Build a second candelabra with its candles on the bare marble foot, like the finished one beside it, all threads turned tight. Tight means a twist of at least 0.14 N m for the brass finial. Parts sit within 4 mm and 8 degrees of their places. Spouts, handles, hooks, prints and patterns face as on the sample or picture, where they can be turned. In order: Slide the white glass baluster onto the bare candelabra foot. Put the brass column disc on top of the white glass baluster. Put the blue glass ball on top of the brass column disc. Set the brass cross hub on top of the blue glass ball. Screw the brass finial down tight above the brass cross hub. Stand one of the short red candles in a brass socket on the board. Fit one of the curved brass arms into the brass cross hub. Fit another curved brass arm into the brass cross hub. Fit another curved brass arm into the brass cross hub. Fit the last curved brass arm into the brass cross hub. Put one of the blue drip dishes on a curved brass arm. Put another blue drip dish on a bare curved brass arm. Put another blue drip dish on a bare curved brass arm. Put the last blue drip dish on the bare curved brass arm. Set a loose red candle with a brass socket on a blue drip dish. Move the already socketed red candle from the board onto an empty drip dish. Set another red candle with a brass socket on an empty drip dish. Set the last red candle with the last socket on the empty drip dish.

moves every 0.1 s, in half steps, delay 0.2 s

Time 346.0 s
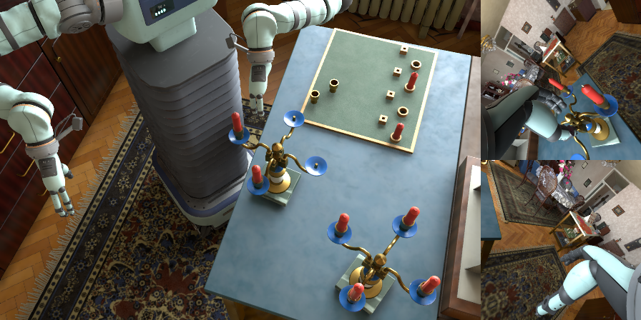C560 R389728364500600499517499401081t512492604i517586605m504587605e322686429 L503737427507600496502504600035t513484605i520437605m505437605e552716502

L594542518502474500500
L594542518502474502500
L596542519500474502500
L598542519500474502500
L598542519500476500500
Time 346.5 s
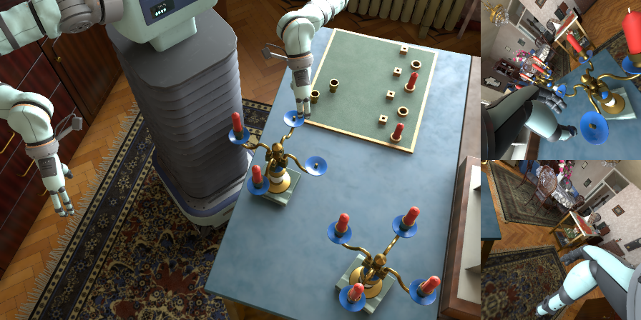C560 R389729364500600500517499401081t512492604i517586605m504587605e322686429 L529748432506600498478503598035t513484605i520437605m505437605e556719521

L596542519500476500500
L594542518500476502500
L596540519500474502500
L596542519500474502500
L596542519500476502500
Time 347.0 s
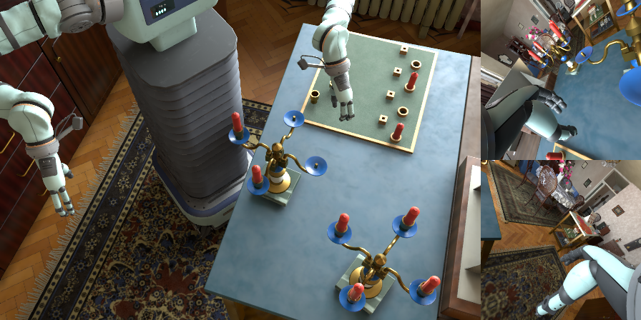C560 R389728364500600499517499401081t512492604i517586605m504587605e322686429 L556759436504600500456502590035t513484605i520437605m505437605e557720531

L596542519500476502500
L594544518500474500500
L594544518500474500500
L593544516498476502500
L587548515498478502500
